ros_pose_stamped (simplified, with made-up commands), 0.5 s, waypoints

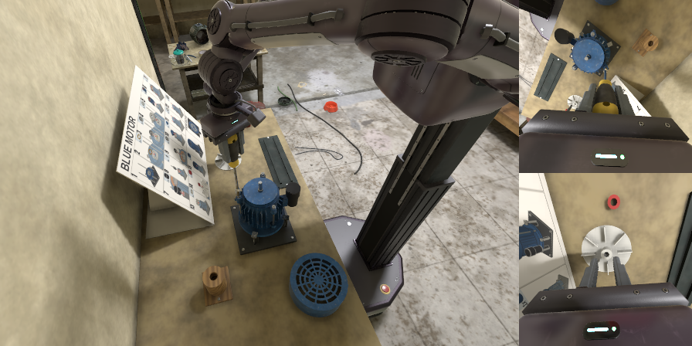R 535 -337 64, 1 0 -100, -100 1 -1, 26. L 536 -1 364, -1 1 -100, 87 49 0, 32. Base. Camera 577 473 821, -14 -65 -75, -97 25 -3
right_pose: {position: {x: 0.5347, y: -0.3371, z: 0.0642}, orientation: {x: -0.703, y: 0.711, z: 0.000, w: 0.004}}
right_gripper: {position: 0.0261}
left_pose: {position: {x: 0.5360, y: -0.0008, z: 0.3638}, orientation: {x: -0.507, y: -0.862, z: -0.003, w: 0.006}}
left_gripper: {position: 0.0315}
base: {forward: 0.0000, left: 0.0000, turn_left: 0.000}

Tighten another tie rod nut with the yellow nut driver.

right_pose: {position: {x: 0.5348, y: -0.3371, z: 0.0643}, orientation: {x: -0.703, y: 0.711, z: 0.000, w: 0.004}}
left_pose: {position: {x: 0.5338, y: -0.0045, z: 0.3643}, orientation: {x: 0.020, y: -1.000, z: -0.003, w: 0.006}}
left_gripper: {position: 0.0000}
